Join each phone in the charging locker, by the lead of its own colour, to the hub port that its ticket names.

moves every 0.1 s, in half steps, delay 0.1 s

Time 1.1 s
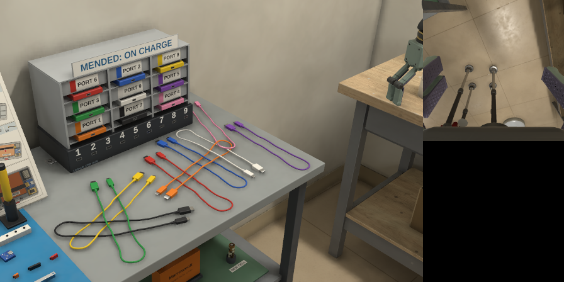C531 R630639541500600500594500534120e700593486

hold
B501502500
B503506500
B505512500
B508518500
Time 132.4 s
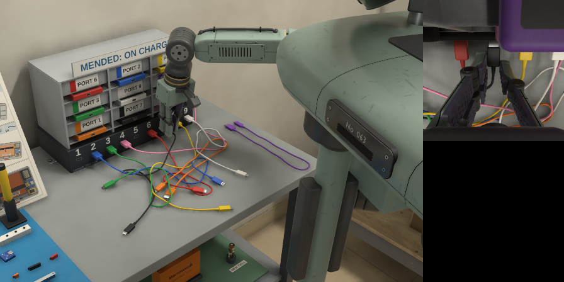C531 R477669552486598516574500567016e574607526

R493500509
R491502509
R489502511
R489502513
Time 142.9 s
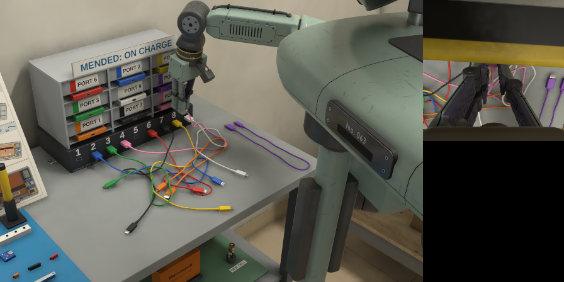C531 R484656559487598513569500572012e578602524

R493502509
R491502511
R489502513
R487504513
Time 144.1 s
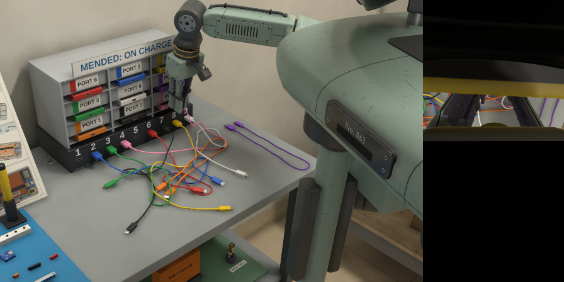C531 R483656560487598513569500572019e576603525

R502498500
R504488496
R511474489500500500526
R526462472500498500500e531474487
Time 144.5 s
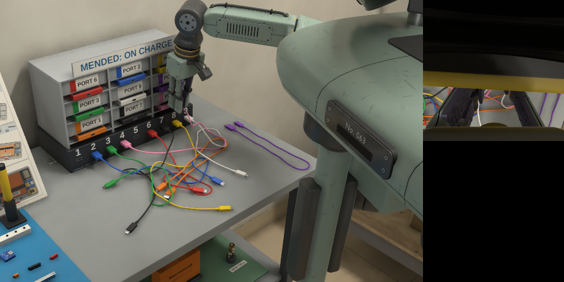C531 R483655560487598513569500572020e577603525

R536458453500492500500e547470482
R518470430500476500500e537482487
R489490415500456500500e514500497
R459508417500444498500e485512507
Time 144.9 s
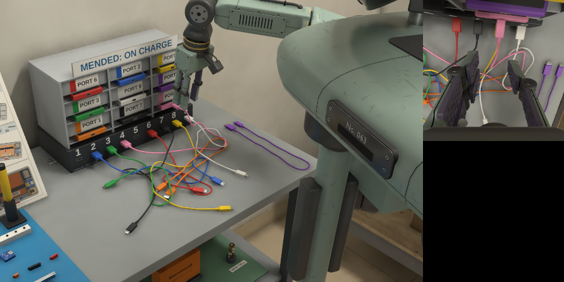C531 R488647550486598512563500578043e584598522

R442516422498436498500e461518513
R436518429498432500500
R436518433500430500500
R436518431500428500500
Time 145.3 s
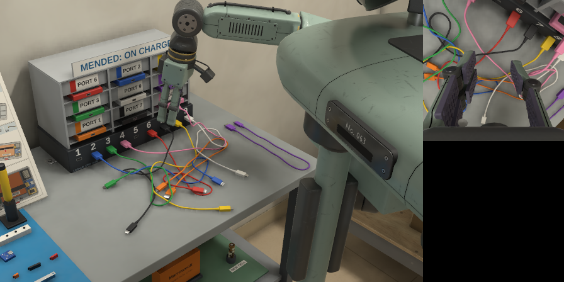C531 R478650534482598505523499597046e578601524

R436518433500428500500e435522509
R437520435498430500500e430520506
R436522433500434500500e422522502
R436530431500438500500e424530500
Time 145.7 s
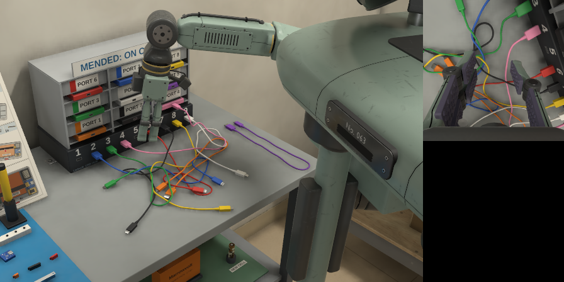C531 R464654519483598495469499595046e563607526

R439536435500446500500e425528496
R449538446500462500500e441524495
R463534461500478500500e455518494
R478524476500490500500
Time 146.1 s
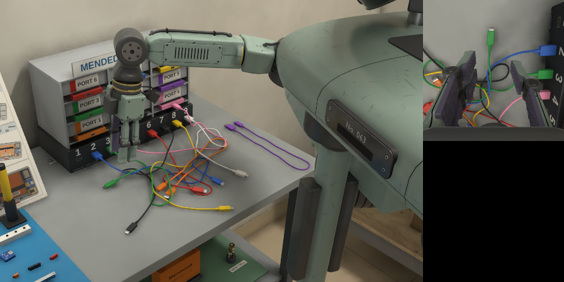C531 R451661505487599489435500576046e548612526

R489512487
R496504494500500502500
hold
hold
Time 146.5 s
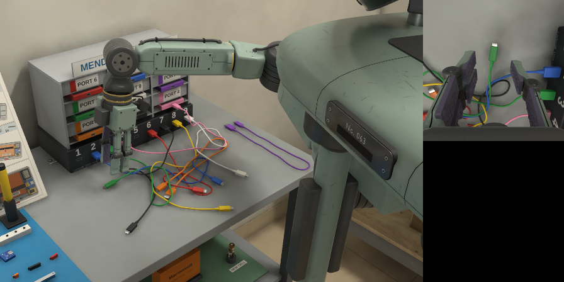C531 R448665502487599489431500573046e544614525

R500506500504504496474
R500514500507508491500
R498522496515514483500
R498528496520520476500
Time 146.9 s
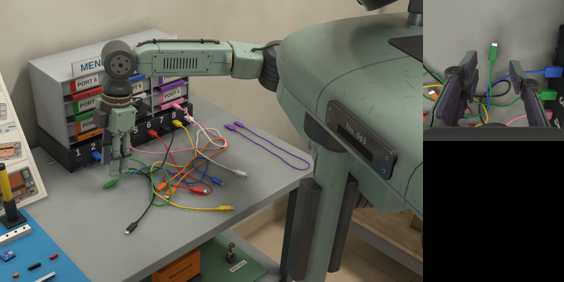C531 R448666502490599491433500575039e542613524

R498534496518520476500
R500536498513514483500e461492483
R500530498505506492500
R500518500502502498500
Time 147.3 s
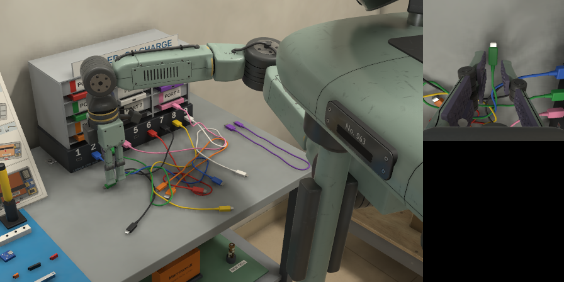C531 R447673501505600504444500583020e532611520

R500510500
R500504500500500500480
hold
R500500500
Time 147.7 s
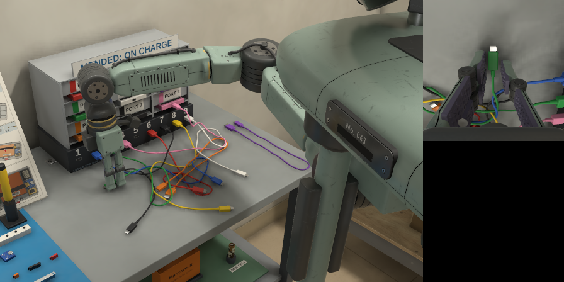C531 R447676501506600504444500583020e531611520

hold
hold
hold
hold
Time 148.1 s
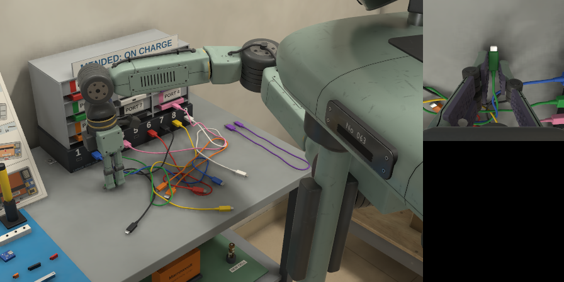C531 R447676501506600504444500583012e531611520

hold
R500486500
R496474494500498502500
R480474476496494506500
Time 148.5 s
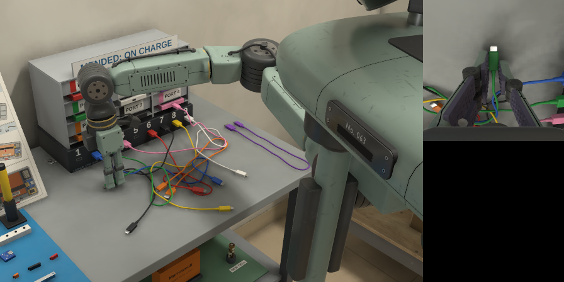C531 R447675501506600504444500583012e531611520

R462484453493490511500
R453498438489488515500e473510490
R452506430485484517500e475518492
R454500427485482517500e479522494
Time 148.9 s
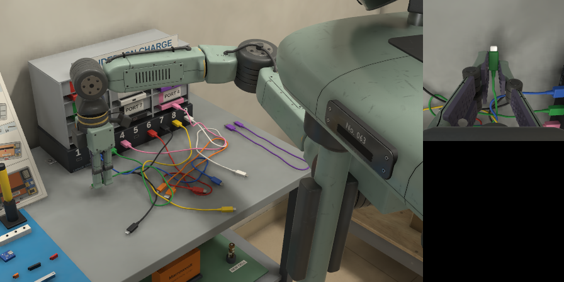C531 R440671492499600500439499579012e527611518

R458494431487484515500e479516492
R465508443489488513500
R475524458491492509500
R488528477494496504500
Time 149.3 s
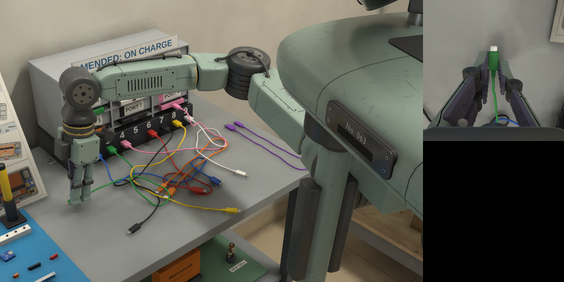C531 R431672478489599490430499572012e522616517

R495522492
R500510500
hold
hold
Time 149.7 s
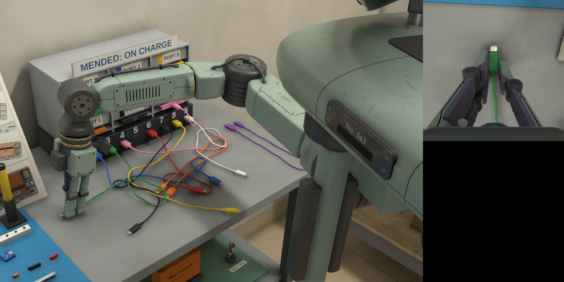C531 R430676475487598487429500571012e521619516

R500502500500500500510
R500500500500500500508
R500500500
hold
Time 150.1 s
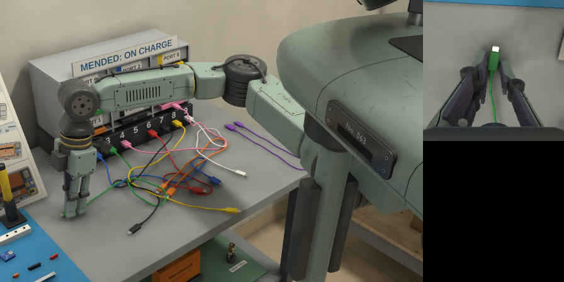C531 R430676475487598488429500571020e521619517

R500498500
R502486502
R506468504500500500480
R519442509500504500500e521466506
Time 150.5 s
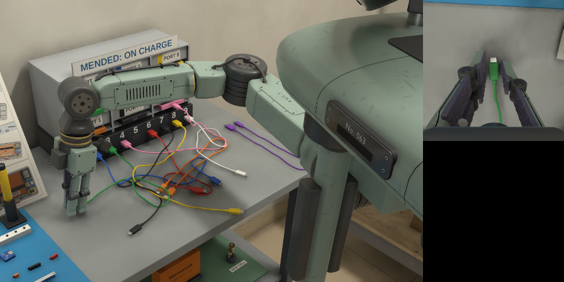C531 R430674475487598487429500571019e521619517

R537422513502512500500e533450509
R563426513502528498500e553446516
R585444513504544494500
R600466516503556492500
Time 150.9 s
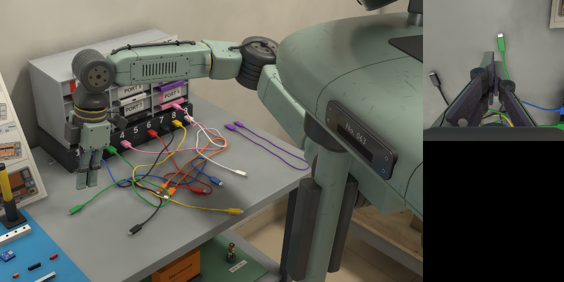C531 R440660478486599491440499580000e529610519

R606482515503562490500e586458517
R608494515503568490500e585456511
R604500516501570488500e581462505
R604504516499570488500e579488510
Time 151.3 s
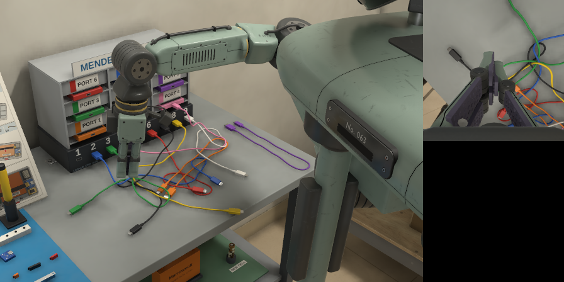C531 R462656481490599499483499598000e547600522

R606506517499570488500e581510513
R604520518497564490500e585514509
R598536516497556490500e587506503
R581546511497542492500e574506500
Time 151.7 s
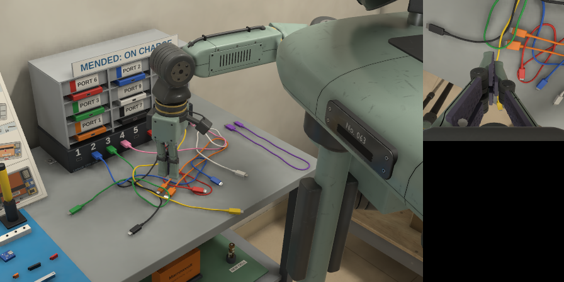C531 R485659484496600501531500595000e565600524

R557544507498526494500
R535532505
R518518505500504498500
R508508501
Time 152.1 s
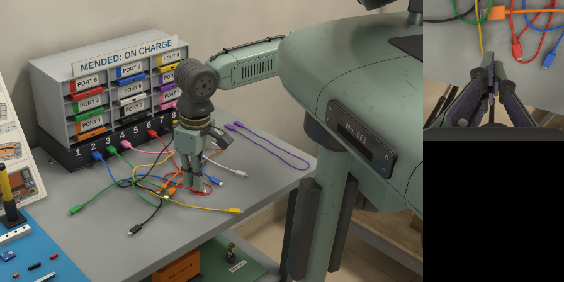C531 R496667486499600500547500589000e577602524

hold
hold
R504510504
R508522505
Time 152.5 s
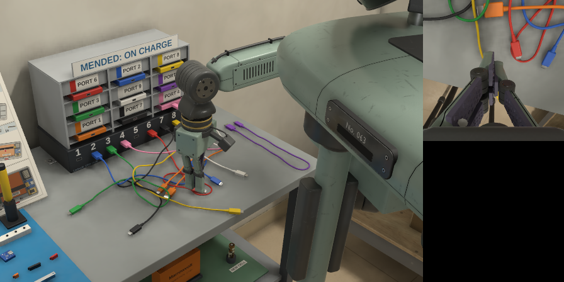C531 R496668486500600500547500588000e578602524

R510534505
R508540505
R494538500
R477528492
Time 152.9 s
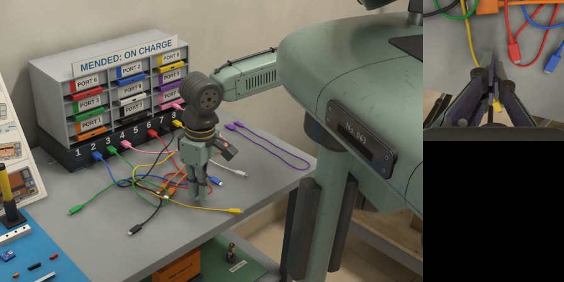C531 R498675487500600500547500588000e580606525

R465514487e452498504
R457504483e446492502
R453500484
R451500484
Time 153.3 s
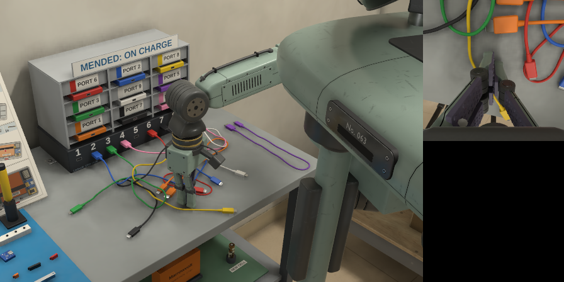C531 R490678484500600500547500588000e571607526

R451502488
R449502494
R450500498
R450500500e455498496
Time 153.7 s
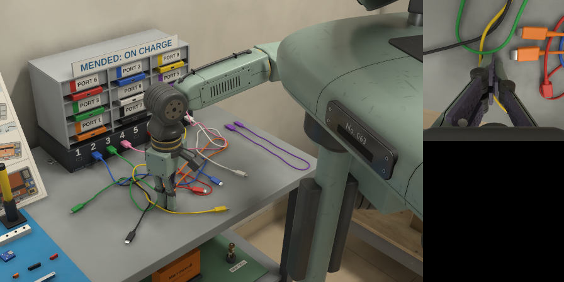C531 R480678482500600500547500588000e559607526

R452500500
R454500502
R464500501
R476498502500500500540
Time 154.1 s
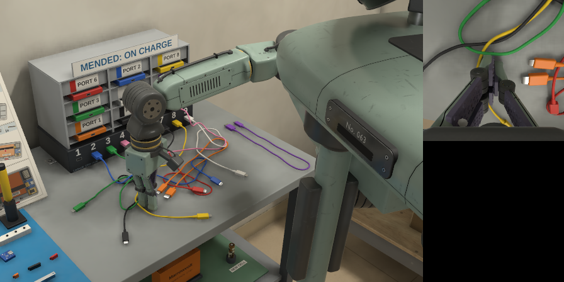C531 R470678482500600500547500588000e550608525

R488486501500500500540
R498474502500496502540
R506460505500478504540
R513454509502456506537e528486502
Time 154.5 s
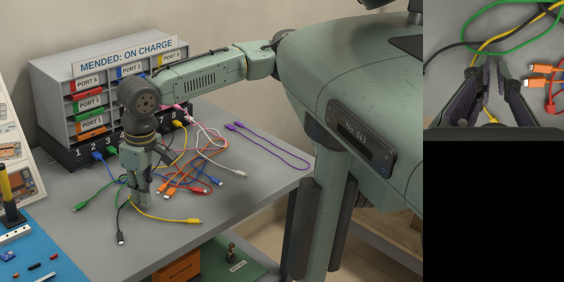C531 R468674483499600500544500590013e547607524

R519460514502434506500e539494505
R522470518501422508500e545510508
R524480520499416508500e549524512
R524488522499412508500e549534512
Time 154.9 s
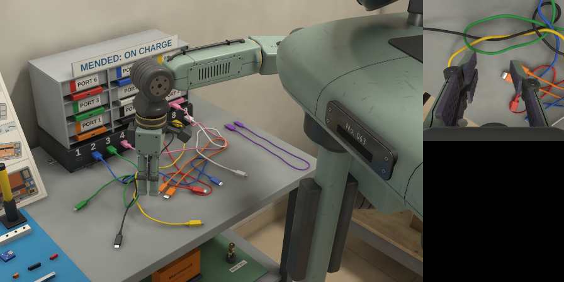C531 R472666486494600500495500600046e555607526

R524494524499414508500e547540510
R526496524497414508500e545542508
R526496526495416506500e539544507
R526498528495418506500e532540503
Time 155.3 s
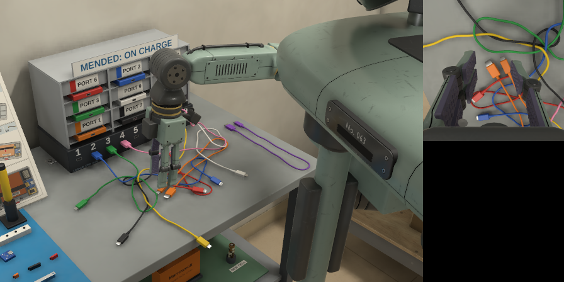C531 R477664491490599492436500577046e566615528

R524504526494430504500
R524506522496446502500
R517504517498468500500
R513500511
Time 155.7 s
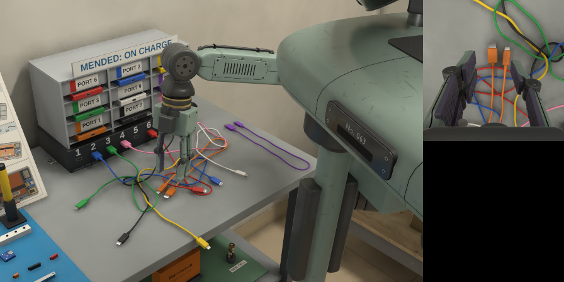C531 R483665497493599484408500540046e572623529

R506500505500498500500
hold
R500500500
hold
R500500500500500500476
R498506494
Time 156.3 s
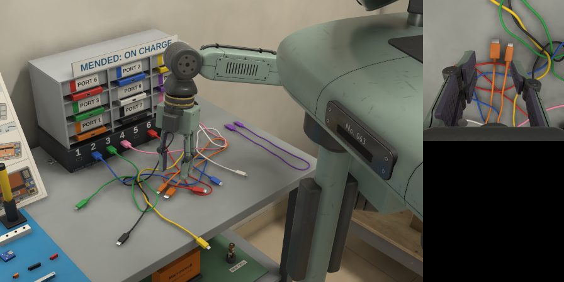C531 R484665498493598484407500538046e574624528

R495512484502500500500
R490522471506502498500
R485530463508504497500
R485538467506504498500e476498502
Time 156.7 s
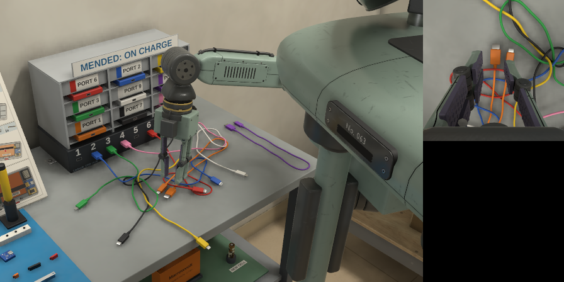C531 R483667494494599486408500538024e571624529

R492542477
R497532488
R500520496500500500500
R500510500
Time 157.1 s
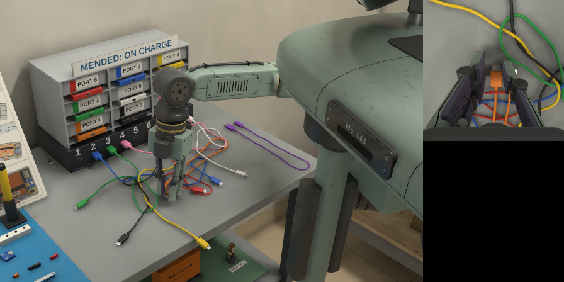C531 R480675489495599489408500540022e567626529

R500504500500500500505
hold
hold
hold
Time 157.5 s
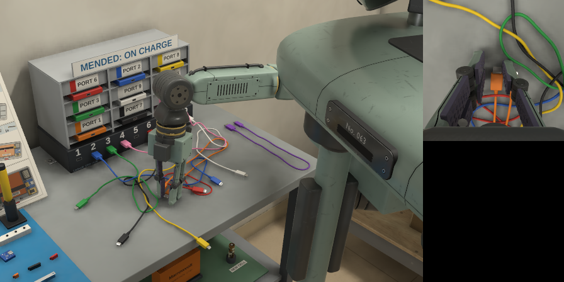C531 R480677489495599489408500540026e567626529

R500500502
R496500504
R495500510
R499500514
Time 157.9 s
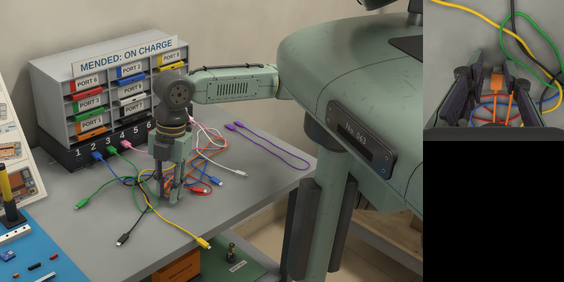C531 R480677489495599489408500540027e567626529

R505500518
R510500519
R510500519
R508500519
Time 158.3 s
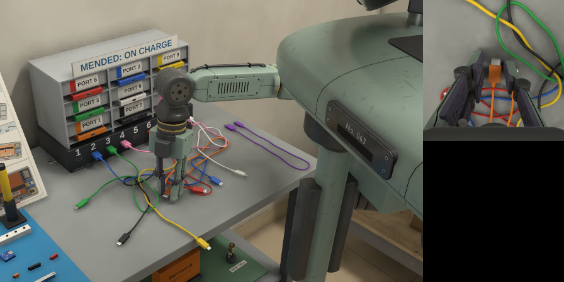C531 R481677493495599489408500540027e569627529

R508500519
R505500514
R505500510500500500497
R502502506
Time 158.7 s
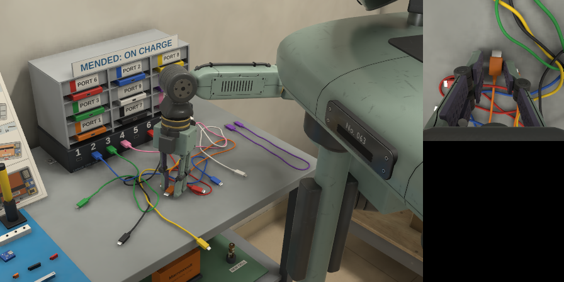C531 R483677497495599489408500540027e572627529

hold
R500502502
R500502502502500500476
hold
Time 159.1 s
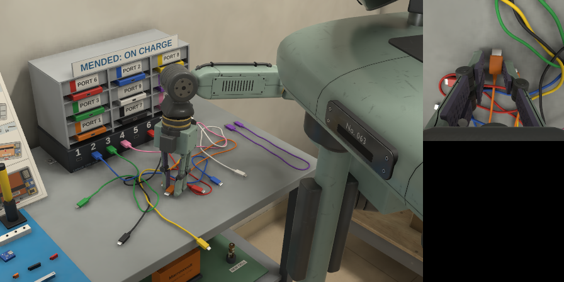C531 R483677497495599489408500540024e572628529

R500502500500500500500
hold
hold
hold
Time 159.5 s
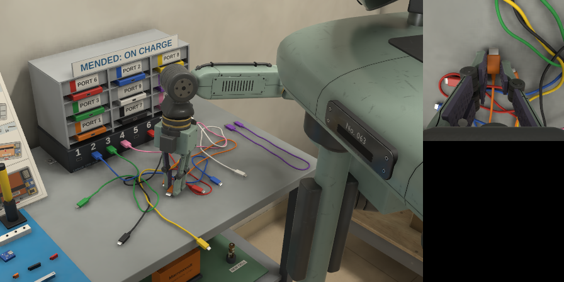C531 R483677498495599489408500540016e572627529

hold
hold
hold
R498500496
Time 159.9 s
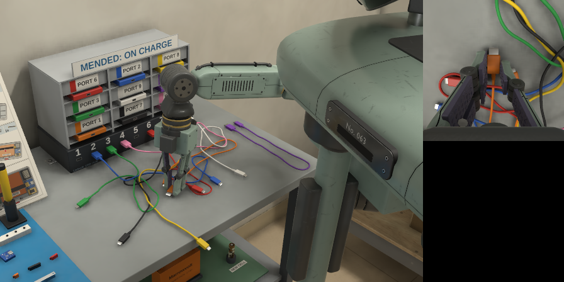C531 R483677498495599489408500540016e572627529

R495500490
R493498483e490494501
R490498479e486492501
R490500477e486492501
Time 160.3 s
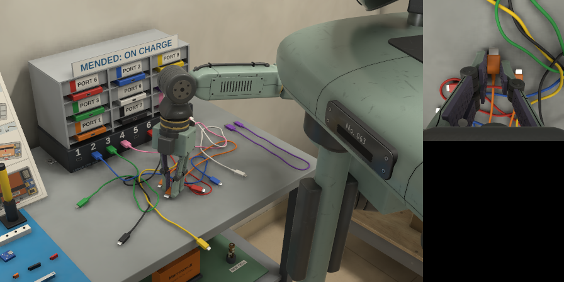C531 R482676495495599489408500540016e571627529

R490502479e486498501
R493500483
R493500487500500500510
R497500492
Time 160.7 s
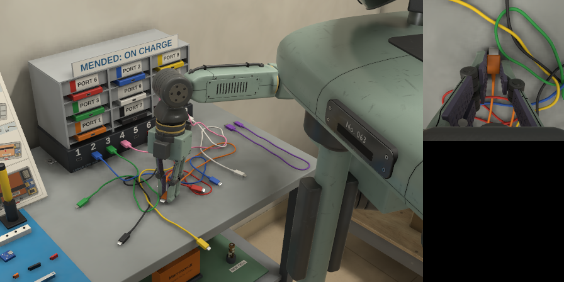C531 R480677491495599489408500540016e567626529

hold
hold
hold
hold
